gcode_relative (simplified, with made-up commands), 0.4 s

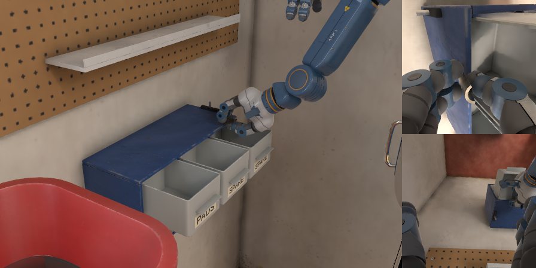R 470 -169 1193, 0 0 -100, 0 100 0, 115, tips 0 -72 116, 15 70 117, -15 70 117. L 569 21 933, 81 6 -59, -59 -4 -81, 1, tips 0 7 113, 15 -15 116, -15 -18 116. Camera 110 886 1357, 48 -76 -43, -84 -54 1

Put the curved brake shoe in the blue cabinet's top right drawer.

T2 G91 G1 X-3.9 Y0.3 Z13.0 A0.0 B0.0 C0.0 S0.2
T2 M100 (thumb) 0.0 -2.6 -1.8
T2 M100 (index) 0.0 3.0 -1.2
T2 M100 (middle) 0.0 2.3 -0.9
